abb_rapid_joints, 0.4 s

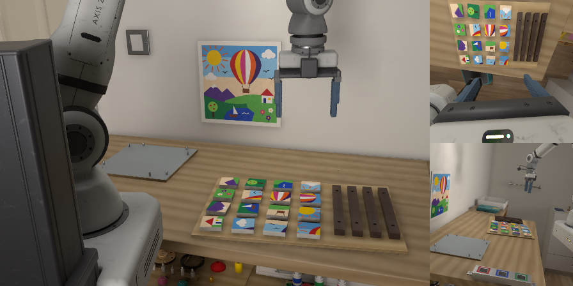R joints 63 15 110 0 55 -62, 269 -415 286, 0 0 -100, -1 -100 0, 99. Torso joints 545. Base. Camera -669 -313 561, 94 9 -34, 8 -100 -4
MoveAbsJ [63.3,15.1,110.0,0.0,55.0,-62.5], vmax, fine, tool0;
g_MoveTo 98.6;
Set_torso [545.1];
Set_base [0.0,0.0,0.0];

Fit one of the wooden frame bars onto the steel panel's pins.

MoveAbsJ [64.7,30.2,94.6,0.0,55.4,-61.2], vmax, fine, tool0;
g_MoveTo 40.6;
Set_base [0.2,0.0,0.0];
